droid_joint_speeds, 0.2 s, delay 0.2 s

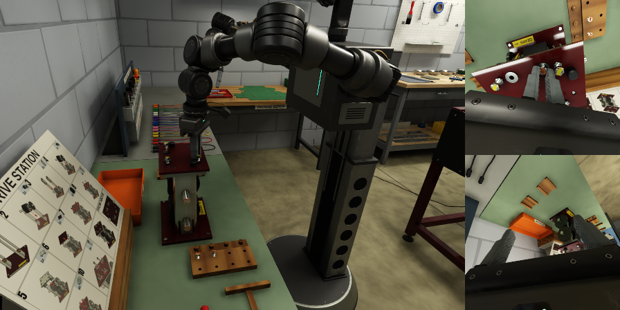R joints 119 70 -99 125 -70 19 95, 455 -334 1122, 25 40 -88, -85 53 0, 100. L joints 111 19 -116 90 -71 19 130, 569 179 1024, 0 0 -100, 50 86 0, 12. Torso joints 764. Camera 667 950 1394, -24 -87 -43, -97 24 4

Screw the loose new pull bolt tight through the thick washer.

[0.00, 0.00, 0.00, 0.00, 0.00, 0.00, 0.00, 0.09, 0.18, -0.08, -0.33, 0.11, 0.33, 0.14, -1.96, 0.93, 0.000]
